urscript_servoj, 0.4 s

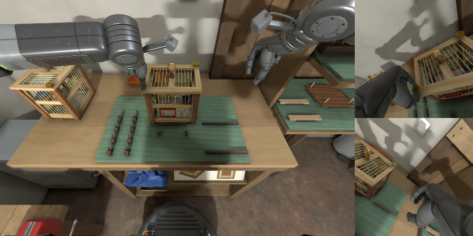R joints 123 58 -102 118 -101 77 -119, 459 -230 1128, 0 0 -100, 100 0 0, 30, tips 15 24 125, 24 69 125, 6 69 125, -10 40 66, -21 39 60. L joints 109 35 -98 111 64 -87 92, 498 119 1068, 4 0 -100, -96 -26 -4, 10, tips 15 -28 124, 15 -62 125, 6 -45 63, -10 -42 56, -22 -42 51. Torso joints 311. Base. Head 0 50. Camera 82 -1 1396, 62 0 -79, 0 -100 0
servoj([2.1450, 1.0180, -1.7766, 2.0539, -1.7583, 1.3385, -2.0773]) # right
rq_move(175) # right
set_thumb([0.015, 0.024, 0.125]) # right
set_index([0.024, 0.069, 0.125]) # right
set_middle([0.006, 0.069, 0.125]) # right
set_ring([-0.010, 0.040, 0.066]) # right
set_little([-0.021, 0.039, 0.060]) # right
servoj([1.8941, 0.6087, -1.7058, 1.9408, 1.1198, -1.5228, 1.6112]) # left
rq_move(228) # left
set_thumb([0.015, -0.028, 0.124]) # left
set_index([0.015, -0.062, 0.125]) # left
set_middle([0.006, -0.045, 0.063]) # left
set_ring([-0.010, -0.042, 0.056]) # left
set_little([-0.022, -0.042, 0.051]) # left
set_torso([0.311])
set_base([0.000, 0.000, 0.0000])
set_head([0.0013, 0.8740])

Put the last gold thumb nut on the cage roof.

servoj([2.1447, 1.0177, -1.7767, 2.0530, -1.7583, 1.3382, -2.0777]) # right
set_middle([0.006, 0.070, 0.125]) # right
servoj([1.8797, 0.6105, -1.7128, 1.9461, 1.1009, -1.5163, 1.6204]) # left
rq_move(255) # left
set_thumb([0.016, -0.041, 0.121]) # left
set_index([0.017, -0.051, 0.122]) # left
set_base([0.000, 0.000, -0.0001])
